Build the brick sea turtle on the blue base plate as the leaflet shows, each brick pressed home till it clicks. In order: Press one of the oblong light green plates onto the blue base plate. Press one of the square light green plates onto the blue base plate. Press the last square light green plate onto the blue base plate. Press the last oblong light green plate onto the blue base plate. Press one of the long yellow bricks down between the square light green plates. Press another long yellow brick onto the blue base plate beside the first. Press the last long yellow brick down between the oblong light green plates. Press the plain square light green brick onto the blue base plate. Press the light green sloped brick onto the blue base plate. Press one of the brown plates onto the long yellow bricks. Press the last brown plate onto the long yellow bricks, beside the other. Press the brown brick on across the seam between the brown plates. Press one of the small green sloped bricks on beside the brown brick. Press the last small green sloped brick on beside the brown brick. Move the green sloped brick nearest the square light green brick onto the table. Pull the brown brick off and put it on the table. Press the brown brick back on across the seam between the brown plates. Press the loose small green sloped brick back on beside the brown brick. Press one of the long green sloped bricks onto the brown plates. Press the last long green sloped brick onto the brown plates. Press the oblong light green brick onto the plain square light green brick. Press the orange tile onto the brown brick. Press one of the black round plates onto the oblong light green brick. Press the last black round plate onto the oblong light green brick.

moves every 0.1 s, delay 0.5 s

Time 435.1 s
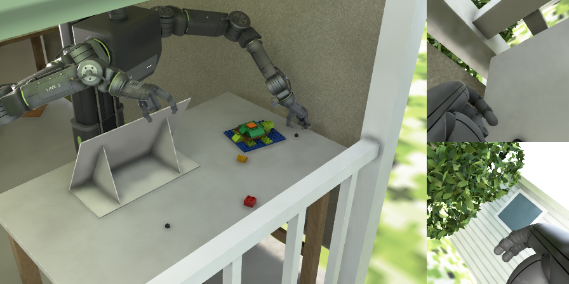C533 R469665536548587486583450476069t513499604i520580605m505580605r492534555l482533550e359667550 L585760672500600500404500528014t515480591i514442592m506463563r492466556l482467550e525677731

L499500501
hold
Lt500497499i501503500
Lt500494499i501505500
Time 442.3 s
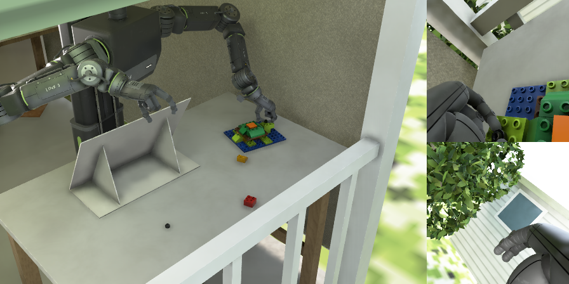C533 R469665535548587486583450476069t513499604i520580605m505580605r492534555l482533550e359667549 L555758679504600499404504528005t515474590i515450592m506463554r491465548l482465544e516676750

L498485501500500501500i500497500m500500505l501502503
L492487504i500499500
L485492507500500502500m500500504r500500502
L486499507501500502500l500500501
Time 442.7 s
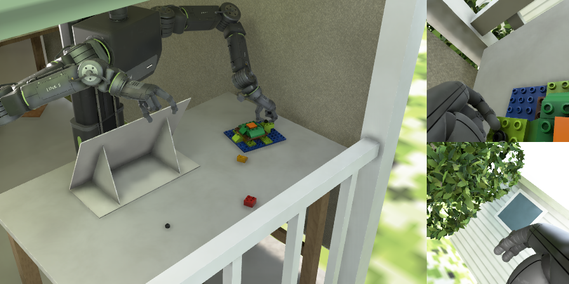C533 R469665536548587486583450476069t513499604i520580605m505580605r492534555l482533550e359667549 L556757679503600499404503528010t514477589i515447592m506463555r491465549l481465545e516675749

L492502504501500502500r500500502l500500502
L497504501
L499504500500500501500r500500502
L500504501
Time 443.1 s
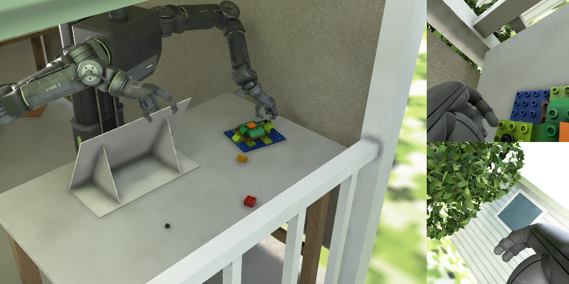C533 R469665536548587486583450476069t513499604i520580605m505580605r492534555l482533550e359667549 L554753680502600499404503528012t515478590i515443592m506463560r491465551l482467548e514673752

L500504501
L499505501r500501501
L499505501
L499505501
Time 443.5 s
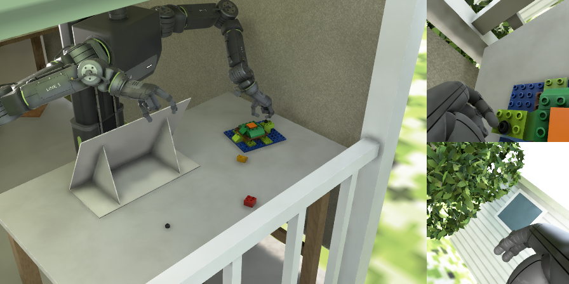C533 R469665536548587486583450476069t513499604i520580605m505580605r492534555l482533550e359667549 L551754681501600500404501528012t515478590i514444592m506463562r491465553l482467549e514673753

L499506501
hold
hold
hold
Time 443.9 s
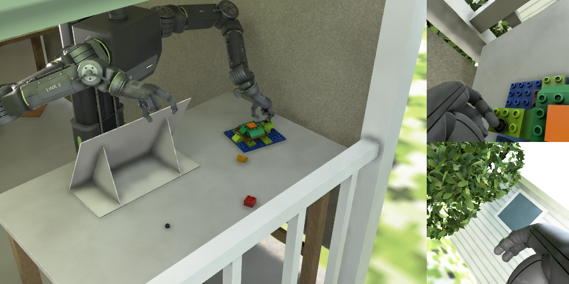C533 R469665536548587486583450476069t513499604i520580605m505580605r492534555l482533550e359667549 L551755681500600500404500528011t515478590i514444592m506463562r492465555l482467550e514674752

hold
Lt500501500i499497503
L499499501i499496503
L499494501
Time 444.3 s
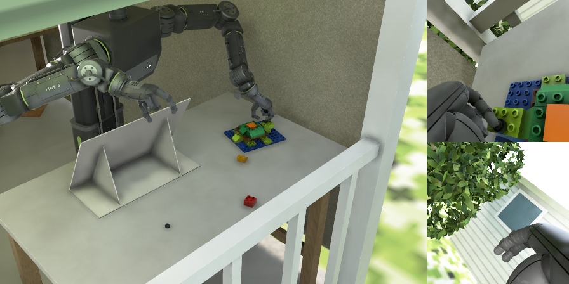C533 R469665535548587486583450476069t513499604i520580605m505580605r492534555l482533550e359667549 L552756681501600500404501528011t515478590i515444590m506463562r492466555l482467550e514674752

L500491500t500501500i499496503
L502490500i499497502
L507492497i500500499
L513496495i501502498
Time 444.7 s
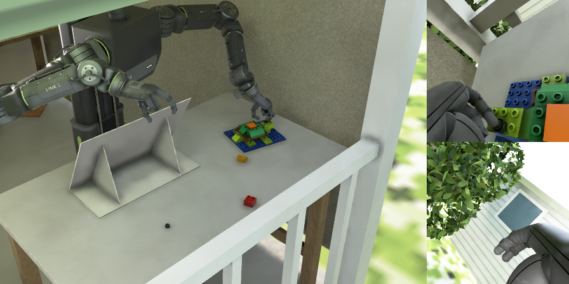C533 R469665535548587486583450476069t513499604i520580605m505580605r492534555l482533550e359667549 L551756681501600500404501528012t514479590i514444590m506463562r492466555l482467550e514674752

L511503495
L506509498
L501511500
L500510501
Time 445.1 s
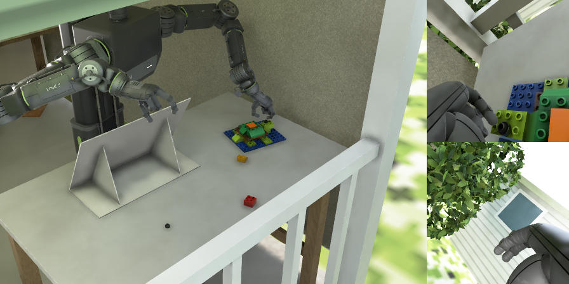C533 R469665536548587486583450476069t513499604i520580605m505580605r492534555l482533550e359667549 L552754681500600500404500528015t514479590i514440593m506463562r492466555l482467550e514673753

L499506501
hold
hold
hold
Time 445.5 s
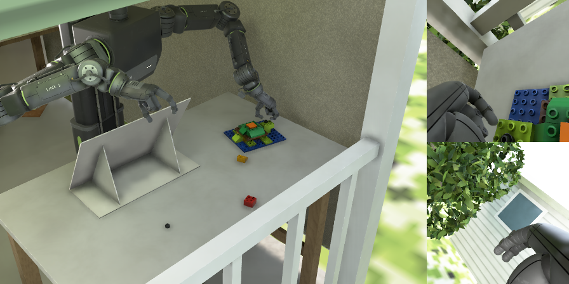C533 R469665535548587486583450476069t513499604i520580605m505580605r492534555l482533550e359667549 L556755679500600500404500528014t514480590i515442591m506463562r492466555l482467550e516674750

Lt500495500i500505500
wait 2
Li500505500
Lt500499500i501505500
Lt500498500
